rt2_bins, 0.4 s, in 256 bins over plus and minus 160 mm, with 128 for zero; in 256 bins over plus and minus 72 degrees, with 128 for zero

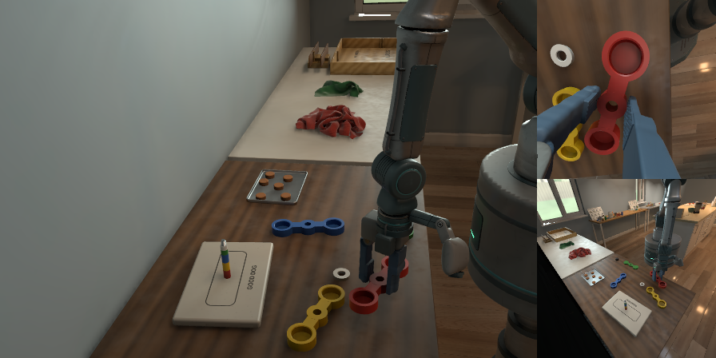R 322 255 61, 1 2 -100, -95 32 0, 41. Base. Camera 233 1086 725, 33 -83 -45, -94 -35 -6

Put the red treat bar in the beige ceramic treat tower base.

0 207 133 156 127 129 58 166 128 128 128
